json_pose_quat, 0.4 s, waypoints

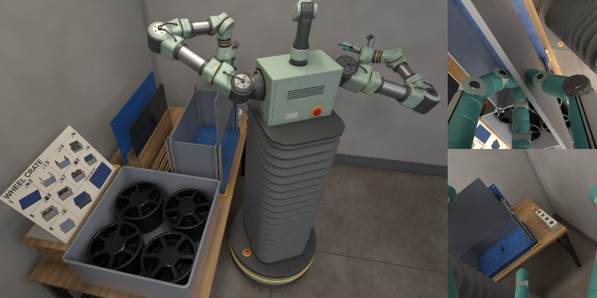R 332 -413 1236, 70 70 -13, 27 -43 -86, 142, tips 0 -82 146, 71 41 146, -71 41 146. L 330 199 1220, 3 -2 -100, -41 -91 0, 0, tips 0 11 145, 6 -4 144, -3 -4 145. Base. Camera -876 507 1892, 71 -17 -68, -25 -97 -3
{"right": {"position": [0.332, -0.413, 1.236], "rotation": [0.523, -0.746, 0.097, -0.400], "gripper": 0.142, "thumb": [0.000, -0.082, 0.146], "index": [0.071, 0.041, 0.146], "middle": [-0.071, 0.041, 0.146]}, "left": {"position": [0.330, 0.199, 1.220], "rotation": [0.005, 0.977, -0.211, 0.017], "gripper": 0.000, "thumb": [0.000, 0.011, 0.145], "index": [0.006, -0.004, 0.144], "middle": [-0.003, -0.004, 0.145]}, "base": [0.000, 0.000, 0.000]}

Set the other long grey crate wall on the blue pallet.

{"right": {"thumb": [0.000, -0.083, 0.147], "index": [0.071, 0.041, 0.147]}, "left": {"position": [0.337, 0.195, 1.071], "rotation": [-0.004, 0.978, -0.210, 0.000], "gripper": 0.034, "thumb": [0.000, -0.017, 0.126], "index": [-0.024, 0.014, 0.115], "middle": [0.027, 0.016, 0.113]}}
